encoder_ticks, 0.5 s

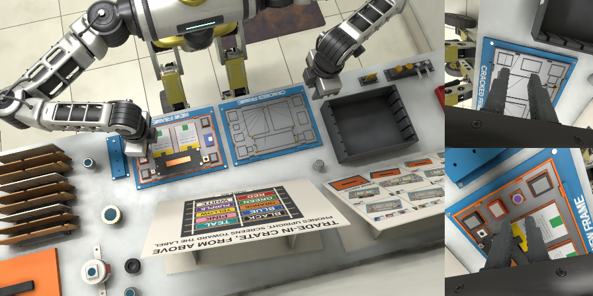R joints 81 61 -72 131 -87 101 -4, 328 -215 46, 0 0 -100, -96 28 0, 17. L joints 122 70 -102 131 -70 97 -30, 310 255 111, 0 0 -100, 100 -1 0, 25. Torso joints 237. Base. Camera 668 -67 989, -29 5 -96, 25 97 -2
2969,2743,1232,3538,1062,3192,2001,17,3436,2842,886,3533,1253,3149,1711,25,237,0,0,2048

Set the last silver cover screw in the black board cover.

2922,2915,1278,3605,1075,3171,1246,17,3436,2842,886,3533,1253,3149,1712,25,237,0,0,2048
